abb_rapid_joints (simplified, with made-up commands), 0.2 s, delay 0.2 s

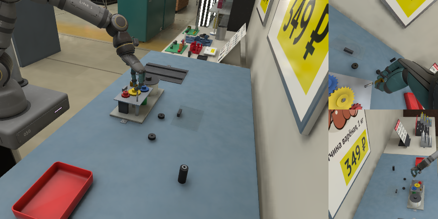R joints -41 16 -6 100 -40 54 87, 482 192 148, 0 0 -100, 87 -50 0, 7, tips 12 27 105, 18 47 106, 4 48 105. Torso joints 532. Base. Camera 759 -486 528, -20 81 -55, 95 29 9
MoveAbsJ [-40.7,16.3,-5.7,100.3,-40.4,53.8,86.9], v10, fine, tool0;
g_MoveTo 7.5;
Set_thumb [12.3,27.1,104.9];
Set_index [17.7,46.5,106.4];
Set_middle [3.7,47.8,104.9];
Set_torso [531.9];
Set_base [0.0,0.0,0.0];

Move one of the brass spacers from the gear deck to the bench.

MoveAbsJ [-35.7,13.2,-9.8,112.2,-44.7,42.0,87.1], v300, fine, tool0;
g_MoveTo 0.0;
Set_thumb [13.7,40.3,100.9];
Set_index [16.8,36.1,102.5];
Set_middle [4.0,44.7,103.5];
Set_base [-0.2,0.0,0.0];
